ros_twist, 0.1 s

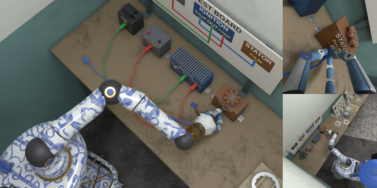R 581 -478 61, 82 -20 -53, 5 -91 42, 9, tips 0 -15 146, 7 4 144, -14 8 146. Camera 6 -545 1550, 30 24 -92, 53 -85 -5

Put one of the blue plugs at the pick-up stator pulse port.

twist: {linear: {x: 0.014, y: -0.004, z: 0.001}, angular: {x: 0.00, y: 0.00, z: 0.00}}
gripper: {position: 0.000}
thumb: {thumb_x: 0.000, thumb_y: 0.000, thumb_z: 0.000}
index: {index_x: 0.000, index_y: 0.000, index_z: 0.000}
middle: {middle_x: 0.000, middle_y: 0.000, middle_z: 0.000}
